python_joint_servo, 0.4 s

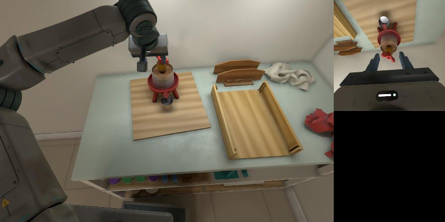R joints -49 76 -103 108 -86 -84 115, 621 -42 1088, 43 -3 -90, -4 100 -5, 56. Torso joints 583. Camera 151 -135 1470, 56 7 -83, 7 -100 -4
arm.servo_j([-0.850, 1.325, -1.790, 1.882, -1.496, -1.459, 2.013])
arm.gripper.move(0.056)
torso.move(0.583)

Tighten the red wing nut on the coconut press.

finish()
